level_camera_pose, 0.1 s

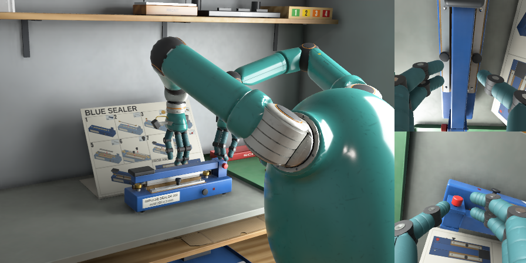R 107 440 1457, -2 100 -3, -60 -3 -80, 26, tips 0 -22 145, 12 21 146, -12 21 146. L -58 437 1400, 0 100 0, -53 0 85, 44, tips 0 32 146, 12 -29 146, -12 -29 146. Base. Camera 578, 1 24 97, 100 -2 0
R527610614498600497440497420026t500500500i500500500m500500500 L486609600500600500447500585044t500500500i500500500m500500500 B500500500

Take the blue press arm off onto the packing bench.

R527610615500600500440500420026 L486609600500600501447500585044t500500499
